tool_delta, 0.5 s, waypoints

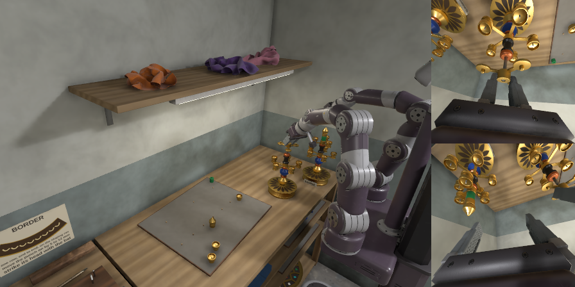R 539 465 1241, -34 79 51, -83 0 -55, 94. L 375 544 1172, -21 79 57, -94 0 -34, 27. Base. Camera 843, 1 43 90, 100 -2 0

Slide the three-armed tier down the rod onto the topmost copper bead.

R500500499 L498499502500500500490 B500500500
